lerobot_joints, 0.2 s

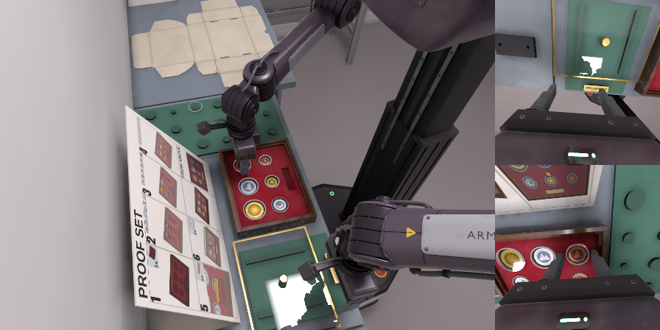R joints -7 5 -25 90 -8 -81 41, 371 -81 42, 1 0 -100, -15 -99 0, 53. L joints 74 66 -123 110 -45 -21 118, 314 308 99, 0 -1 -100, -15 -99 1, 81. Torso joints 942. Base. Camera 562 462 822, -21 -55 -81, -93 37 -1
{"right_j1.pos": -7.1, "right_j2.pos": 4.7, "right_j3.pos": -24.9, "right_j4.pos": 90.1, "right_j5.pos": -7.6, "right_j6.pos": -81.2, "right_j7.pos": 41.3, "right_grip.pos": 48, "left_j1.pos": 73.6, "left_j2.pos": 66.3, "left_j3.pos": -123.3, "left_j4.pos": 109.9, "left_j5.pos": -44.8, "left_j6.pos": -20.9, "left_j7.pos": 118.2, "left_grip.pos": 74, "t1.pos": 942.1, "forward.pos": 0.0, "left.pos": 0.0, "turn_left.pos": 0.0}

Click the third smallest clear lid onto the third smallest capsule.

{"right_j1.pos": -8.1, "right_j2.pos": 4.6, "right_j3.pos": -23.3, "right_j4.pos": 93.4, "right_j5.pos": -8.3, "right_j6.pos": -83.6, "right_j7.pos": 40.4, "right_grip.pos": 48, "left_j1.pos": 73.6, "left_j2.pos": 66.3, "left_j3.pos": -123.3, "left_j4.pos": 109.9, "left_j5.pos": -44.8, "left_j6.pos": -21.0, "left_j7.pos": 118.2, "left_grip.pos": 74, "t1.pos": 942.1, "forward.pos": 0.0, "left.pos": 0.1, "turn_left.pos": 0.0}
